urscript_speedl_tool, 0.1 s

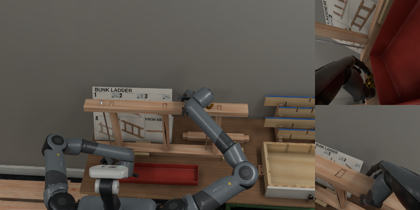R 60 1340 1226, -35 94 3, 10 1 99, 32, tips 17 15 123, 27 81 125, 6 45 64, -14 43 57. L -346 1666 1116, -63 78 -2, 17 11 -98, 21, tips 16 -19 124, 26 -70 125, 6 -44 68, -13 -41 61. Base. Camera 1692, -3 73 68, 100 5 0

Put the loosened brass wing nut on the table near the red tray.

speedl(in_tool([0.000, 0.000, 0.000, 0.00, 0.00, 0.00]), a=5) # right
rq_move(212) # right
set_thumb([0.000, 0.000, 0.000]) # right
set_index([0.000, 0.000, 0.000]) # right
set_middle([0.000, 0.000, 0.000]) # right
set_ring([0.000, 0.000, 0.000]) # right
speedl(in_tool([-0.007, -0.012, -0.008, -0.27, 0.36, -0.34]), a=5) # left
rq_move(239) # left
set_thumb([0.000, 0.000, 0.000]) # left
set_index([0.000, 0.000, 0.000]) # left
set_middle([0.000, 0.000, 0.000]) # left
set_ring([0.000, 0.000, 0.000]) # left
set_base([0.000, 0.000, 0.00])
